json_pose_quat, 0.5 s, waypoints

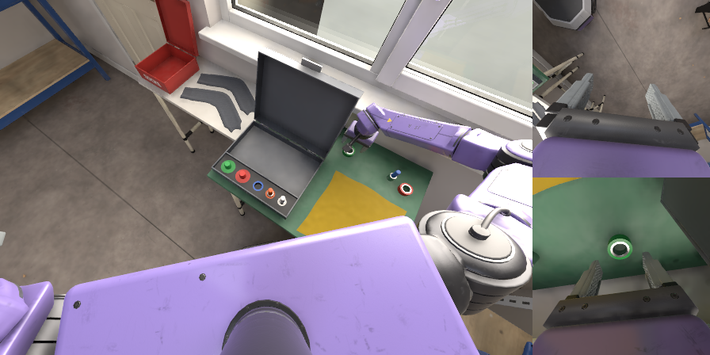R 488 -451 66, 17 -18 -97, 72 69 0, 72. L 266 556 347, 0 0 -100, 0 100 0, 94. Base. Head -11 66. Camera 109 -12 762, 40 -8 -91, -20 -98 0
{"right": {"position": [0.488, -0.451, 0.066], "rotation": [0.113, 0.389, 0.913, -0.049], "gripper": 0.072}, "left": {"position": [0.266, 0.556, 0.347], "rotation": [0.000, 0.000, -1.000, 0.000], "gripper": 0.094}, "base": [0.000, 0.000, 0.000], "head": [-0.200, 1.151]}

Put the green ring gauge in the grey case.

{"right": {"position": [0.489, -0.453, 0.055], "rotation": [0.115, 0.388, 0.913, -0.048]}}
